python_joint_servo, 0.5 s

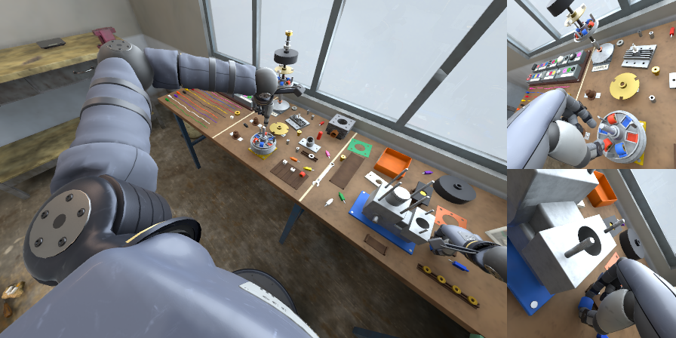R joints 67 64 -93 99 39 -45 44, 564 -354 803, 4 -21 -98, 98 19 0, 6, tips 15 31 125, 16 60 126, 6 43 75, -10 40 66, -22 39 60. L joints 108 54 -116 101 60 -71 87, 601 331 973, 0 0 -100, -84 -54 0, 10, tips 15 -29 124, 16 -64 125, 6 -43 74, -10 -40 66, -21 -39 59. Torso joints 680. Base. Head 35 52. Camera 111 44 1384, 50 36 -79, 58 -81 0
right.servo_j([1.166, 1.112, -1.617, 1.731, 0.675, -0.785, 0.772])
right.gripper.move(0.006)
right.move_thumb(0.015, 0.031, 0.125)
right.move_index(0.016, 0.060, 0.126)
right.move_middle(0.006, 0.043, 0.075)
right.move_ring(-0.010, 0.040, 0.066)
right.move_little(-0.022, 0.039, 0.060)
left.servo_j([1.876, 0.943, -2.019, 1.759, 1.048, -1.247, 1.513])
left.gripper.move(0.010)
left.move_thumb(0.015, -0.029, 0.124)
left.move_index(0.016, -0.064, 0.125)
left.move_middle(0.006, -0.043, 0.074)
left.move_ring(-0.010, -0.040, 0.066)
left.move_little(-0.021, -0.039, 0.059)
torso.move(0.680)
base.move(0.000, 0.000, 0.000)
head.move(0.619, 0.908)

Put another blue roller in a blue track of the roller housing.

right.servo_j([1.182, 1.123, -1.610, 1.749, 0.696, -0.802, 0.757])
right.gripper.move(0.000)
right.move_thumb(0.016, 0.045, 0.121)
right.move_index(0.018, 0.047, 0.122)
right.move_middle(0.006, 0.044, 0.070)
right.move_ring(-0.010, 0.040, 0.062)
right.move_little(-0.020, 0.039, 0.055)
left.servo_j([1.877, 0.944, -2.019, 1.759, 1.048, -1.247, 1.513])
left.gripper.move(0.009)
left.move_thumb(0.016, -0.029, 0.124)
left.move_index(0.015, -0.064, 0.125)
